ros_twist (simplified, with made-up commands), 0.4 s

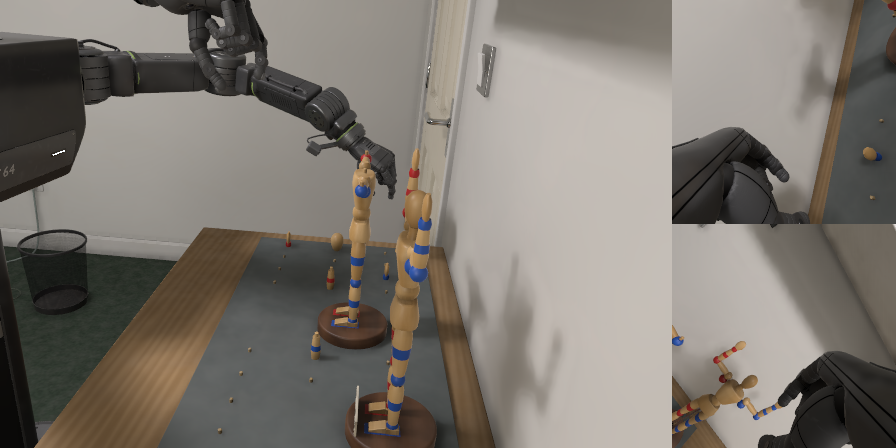R 539 -168 456, 38 -18 -91, 91 25 33, 18, tips 13 18 105, 13 61 105, 5 36 62, -9 34 55, -18 33 50. L 643 345 171, 23 26 -94, -91 41 -11, 20, tips 12 -17 104, 12 -62 105, 6 -37 62, -8 -33 55, -18 -33 50. Base. Camera 769 -742 538, -18 91 -38, 97 22 6

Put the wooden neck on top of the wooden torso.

right_twist: {linear: {x: 0.000, y: 0.000, z: 0.000}, angular: {x: 0.00, y: 0.00, z: 0.00}}
right_gripper: {position: 0.018}
right_thumb: {thumb_x: 0.000, thumb_y: 0.000, thumb_z: 0.000}
right_index: {index_x: 0.000, index_y: 0.000, index_z: 0.000}
right_middle: {middle_x: 0.000, middle_y: 0.000, middle_z: 0.000}
right_ring: {ring_x: 0.000, ring_y: 0.000, ring_z: 0.000}
right_little: {little_x: 0.000, little_y: 0.000, little_z: 0.000}
left_twist: {linear: {x: 0.065, y: 0.113, z: -0.180}, angular: {x: 0.09, y: 0.11, z: 0.19}}
left_gripper: {position: 0.020}
left_thumb: {thumb_x: 0.000, thumb_y: 0.000, thumb_z: 0.000}
left_index: {index_x: 0.000, index_y: 0.000, index_z: 0.000}
left_middle: {middle_x: 0.000, middle_y: 0.000, middle_z: 0.000}
left_ring: {ring_x: 0.000, ring_y: 0.000, ring_z: 0.000}
left_little: {little_x: 0.000, little_y: 0.000, little_z: 0.000}
cmd_vel: {linear: {x: 0.000, y: 0.000}, angular: {z: 0.000}}
